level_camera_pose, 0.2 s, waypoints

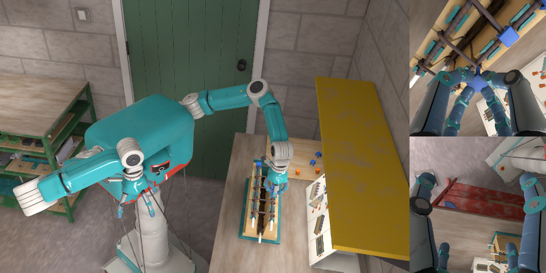R -205 919 809, 0 100 1, 68 -1 73, 126, tips 0 -73 123, 72 0 123, 0 72 123, -72 0 123. L 296 1093 1026, 0 100 -1, 22 1 98, 17, tips 0 15 122, 15 0 123, 0 -15 123, -15 0 123. Base. Camera 1287, 1 62 78, 100 -1 0
R449730452500600501568499573126t500500500i500500500m500500500r500500500 L574773506500600499522501598017t500500500i500500500m500500500r500500500 B500500500

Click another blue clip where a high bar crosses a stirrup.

L574775506501600500518500598002t500488493i480500489m500518489r521500488
